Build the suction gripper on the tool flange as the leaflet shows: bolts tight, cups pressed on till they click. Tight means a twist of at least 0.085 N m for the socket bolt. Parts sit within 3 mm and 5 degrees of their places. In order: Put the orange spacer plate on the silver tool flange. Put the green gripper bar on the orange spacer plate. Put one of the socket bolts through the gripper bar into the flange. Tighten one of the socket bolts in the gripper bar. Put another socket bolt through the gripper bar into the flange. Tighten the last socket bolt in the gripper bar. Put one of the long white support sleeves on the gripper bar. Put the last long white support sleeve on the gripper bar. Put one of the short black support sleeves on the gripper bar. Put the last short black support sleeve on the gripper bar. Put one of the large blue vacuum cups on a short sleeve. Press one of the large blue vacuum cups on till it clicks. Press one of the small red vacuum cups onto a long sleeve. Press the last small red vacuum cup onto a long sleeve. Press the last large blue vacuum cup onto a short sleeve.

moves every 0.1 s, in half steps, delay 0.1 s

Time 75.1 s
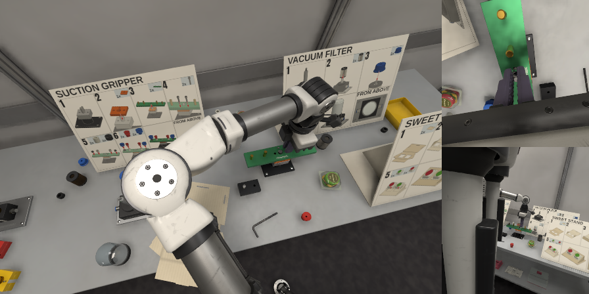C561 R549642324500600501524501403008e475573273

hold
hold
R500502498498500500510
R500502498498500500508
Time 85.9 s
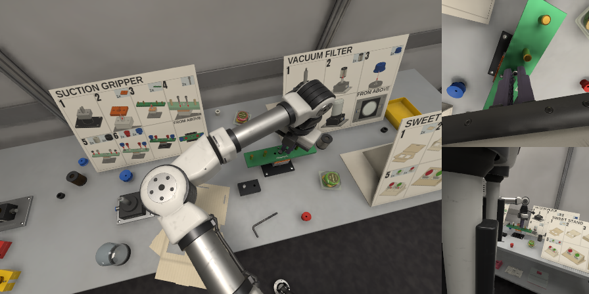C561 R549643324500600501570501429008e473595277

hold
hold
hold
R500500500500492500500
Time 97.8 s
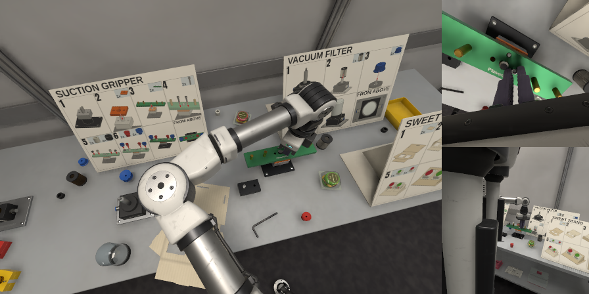C561 R550644324500600501562500578014e473592277

hold
R500502500500498500500
hold
R500500500
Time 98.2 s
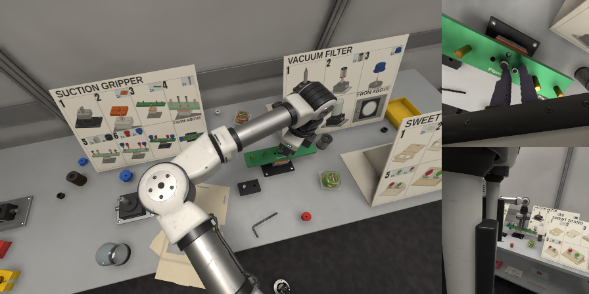C561 R550644323500600500561500579015e473592277

hold
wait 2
R500500502500452500500e502500502
R501500504500402500500
R501500506500378500500
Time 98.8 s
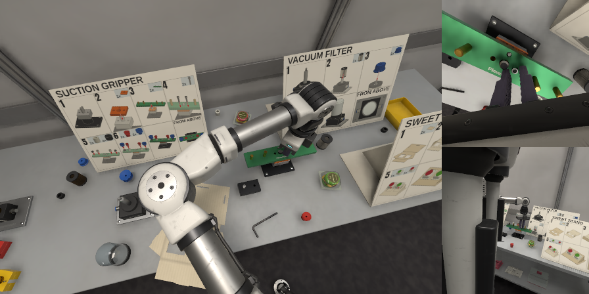C561 R550644324500600500552500585015e473592277

R501500506500376500500
R501500504500376500500e500494500
R499500504502376500500
R497500505502376502500
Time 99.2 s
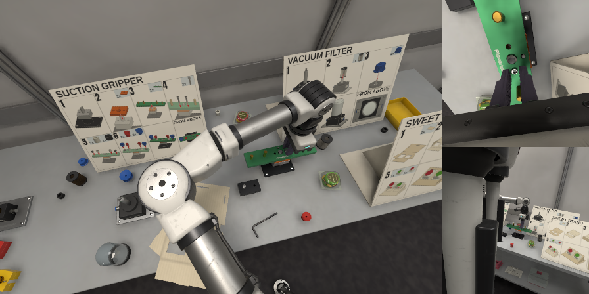C561 R550644325500600500458500591015e473590277

R496500503500384500485
R498500502500428500500
R498500500500484500500
R502500498500550500500
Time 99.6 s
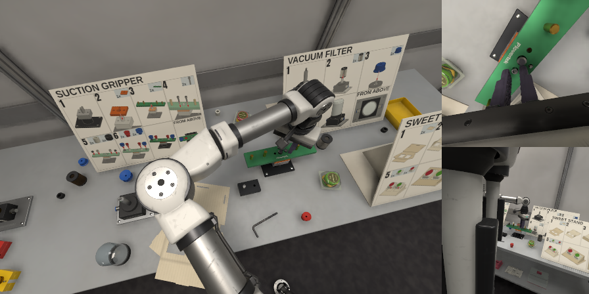C561 R550644325500600500412500547015e474588276

R504500497500596500500
R503500495500620500500
R503500495500624500500
R501500494498624500500e498518500
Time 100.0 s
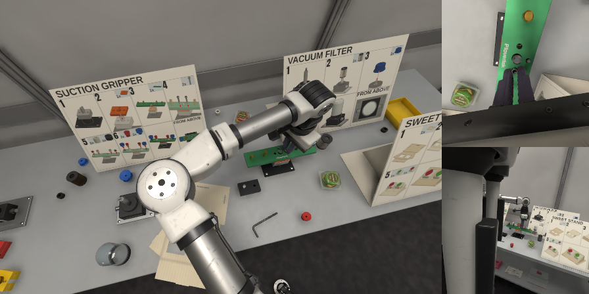C561 R550644325500600501450499587009e473589277

R501500494498624500500
R499500494498624500500
R499500494498616500510
R499500496498570500506
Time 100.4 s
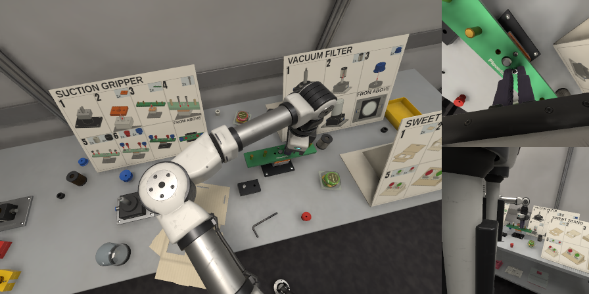C561 R550644324500600501535499594009e473592277

R500500498498516500500
R500500500500450500500
R502500502500404500500
R501498506500380500500e502494502
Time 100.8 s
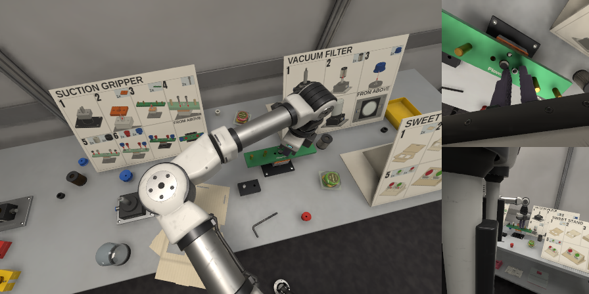C561 R550644324499600501551500586015e473592277

R501500506500376500500
R499500506500376500500
R499500504500376500500
R497500505502376500500
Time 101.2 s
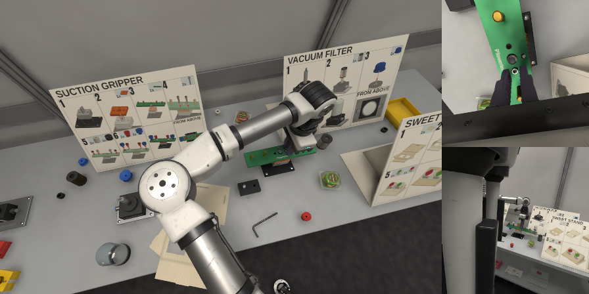C561 R550644325499600500458500591015e474589277

R497500505502384500485
R496500503500428500500
R500500500500484500500
R502500498500550500500
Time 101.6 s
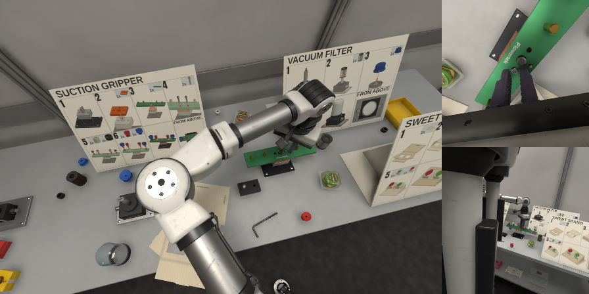C561 R550644325500600500412500548009e474587276

R504500497500596500500
R503500495500620500500e498522502
R503500495500624500500
R501500494498624500500
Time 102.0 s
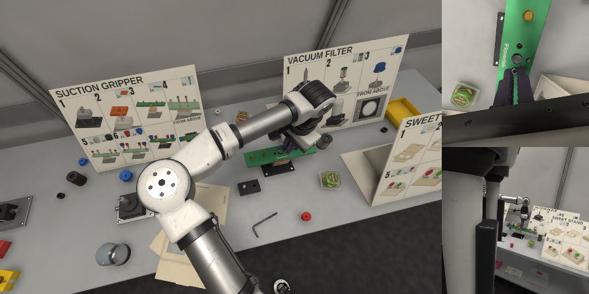C561 R550644325500600501460499592008e473591277

R501500494498624500500
R499500494498624500500
R499500494498614500510
R499500496498570500507
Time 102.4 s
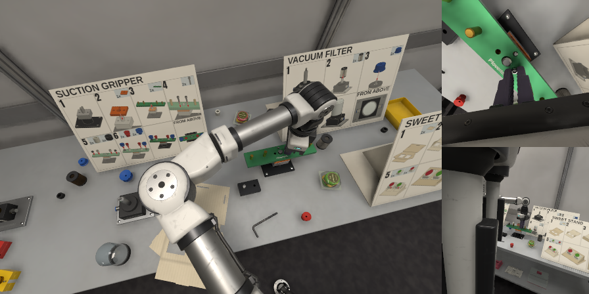C561 R550644324500600501535499594008e473592277

R500500498498516500500
R500500500500452500500
R502500502500404500500
R501500506500380500500e502498502
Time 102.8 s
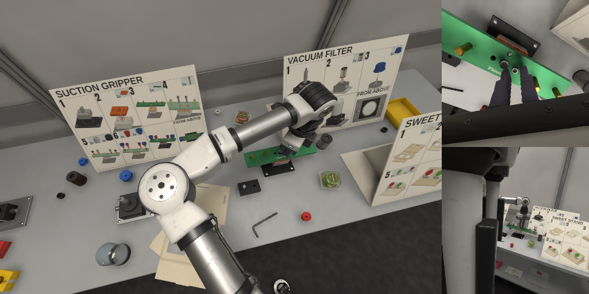C561 R550644324500600501543500590015e473591277

R499500506500376500500
R499500506500376500500
R499500504502376500500
R499500504502376500500
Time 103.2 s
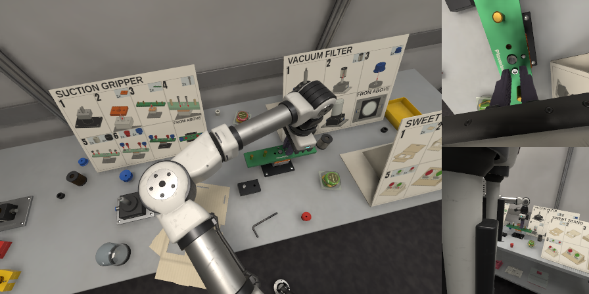C561 R550644325500600500458500591015e474590277

R497500505500384500485
R496500503500428500500
R498500500500484500500
R502500498500550500500
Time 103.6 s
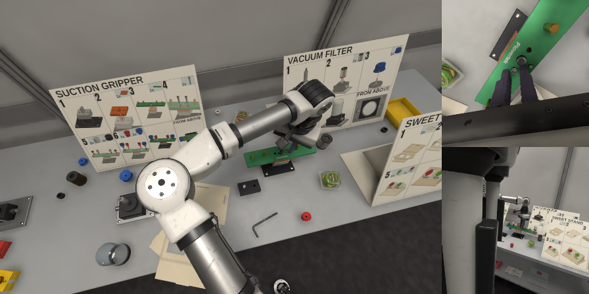C561 R550644325500600500412500547015e473588276

R504500497500596500500
R503500495500620500500
R503500495500624500500
R501500494498624500500e500516502
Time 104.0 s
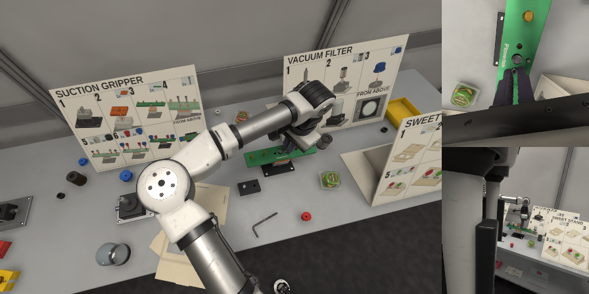C561 R550644325500600501450499587009e473589277

R501500494498624500500
R499500494498624500500
R499500494498616500510
R499500496498570500506
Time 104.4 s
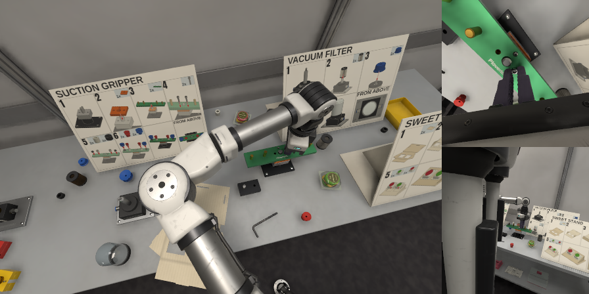C561 R550644324500600501535499594009e473592277

R500500498500516500500
R502500500500450500500
R501500504500404500500e502496502
R501500506500380500500
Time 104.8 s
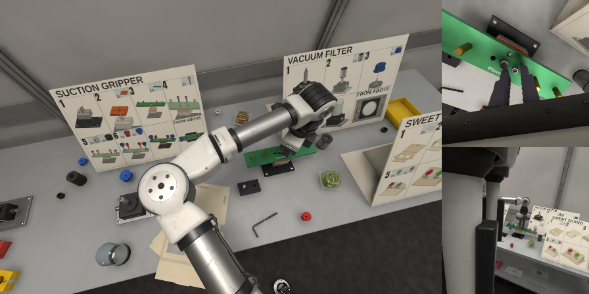C561 R550644323499600501543500590015e473592277

R499500506500376500500
R499500506500376500500
R499500504502376500500
R499500504502376500500
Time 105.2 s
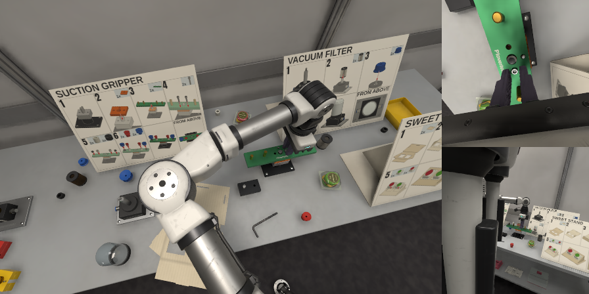C561 R550644325499600500468500595015e474590277

R496498503500384500485e497490496
R496500503500428500500
R498500500500476500500
hold
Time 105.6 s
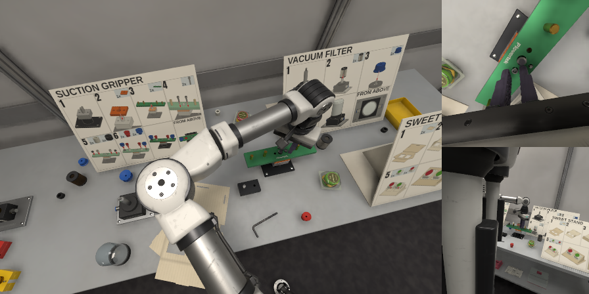C561 R550644325500600500412500548015e474588276

R500500500
R500500500500502500500
hold
hold
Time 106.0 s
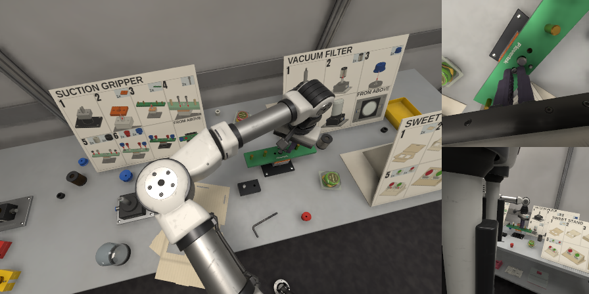C561 R550644325500600500412500548008e473588276

hold
R502500500500548500500
R504500497500598500500
R503500495500622500500
